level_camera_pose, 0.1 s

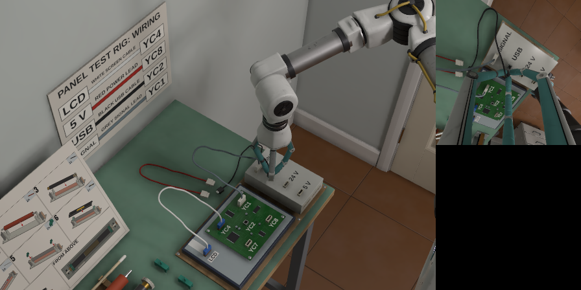R 144 1349 1006, 3 100 3, 82 -1 -58, 7, tips 0 -10 200, 8 5 200, -9 6 201. Base. Camera 1437, 0 78 63, 100 0 0
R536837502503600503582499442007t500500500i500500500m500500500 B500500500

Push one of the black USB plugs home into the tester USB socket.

R536837501503600503581499441000t500508497i497498498m508491496
